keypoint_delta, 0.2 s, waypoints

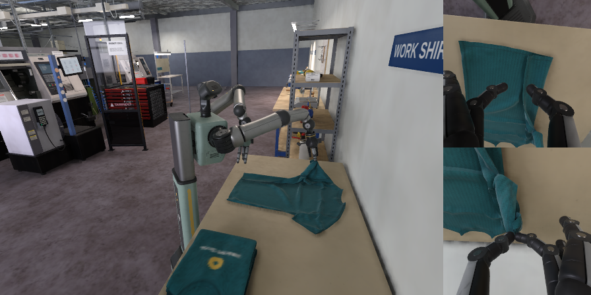R 600 659 1432, 22 96 -14, 25 9 97, 0, tips 0 -12 143, 23 78 145, 0 3 141, -23 78 145. L 130 618 1396, 0 100 0, 29 0 96, 32, tips 0 25 145, 23 -101 131, 0 -24 147, -23 -103 129. Base. Camera 822, -1 36 93, 100 3 0

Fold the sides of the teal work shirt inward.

R481497453483507524485503523t500526485i500500500m500470480r500501500 L500500500501500505498500496t500500500i500498498m500500500r500500500 B500500500
